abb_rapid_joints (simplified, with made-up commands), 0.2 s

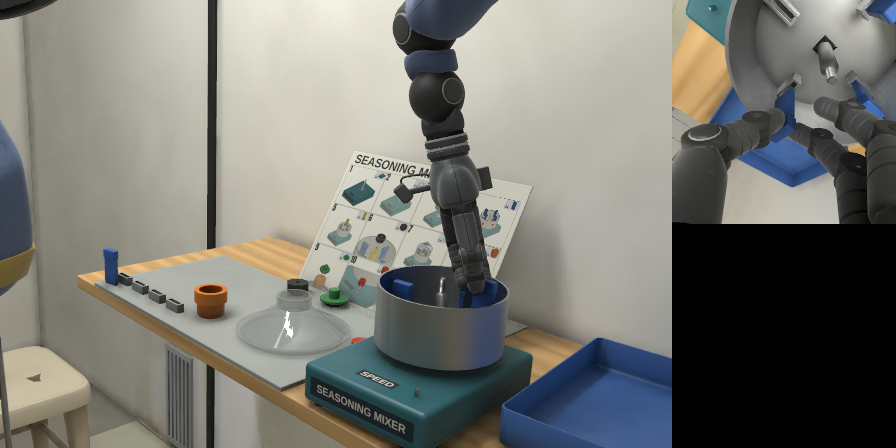R joints 119 50 -140 115 -73 -3 126, 659 -478 195, -1 -30 -95, 92 37 -12, 15, tips 0 -11 176, 15 38 178, -15 16 179. Torso joints 844. Base. Camera -327 -744 523, 87 43 -25, 46 -89 5
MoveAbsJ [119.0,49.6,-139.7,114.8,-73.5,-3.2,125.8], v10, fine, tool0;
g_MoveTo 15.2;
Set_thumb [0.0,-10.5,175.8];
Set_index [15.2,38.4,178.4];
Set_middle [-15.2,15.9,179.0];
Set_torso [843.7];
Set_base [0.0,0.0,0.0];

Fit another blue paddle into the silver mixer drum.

MoveAbsJ [118.4,49.8,-139.6,114.9,-73.0,-3.9,125.9], v40, fine, tool0;
g_MoveTo 0.5;
Set_thumb [0.0,-2.6,172.7];
Set_index [15.2,37.9,178.3];
Set_middle [-15.2,4.7,174.9];
